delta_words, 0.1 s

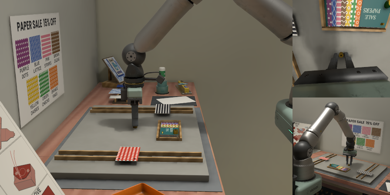R -43 380 1183, 0 100 0, 5 0 -100, 23. Base. Camera 422, 0 24 97, 100 1 0

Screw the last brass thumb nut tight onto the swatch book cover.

R right 1 down 5 away 1 B500500500
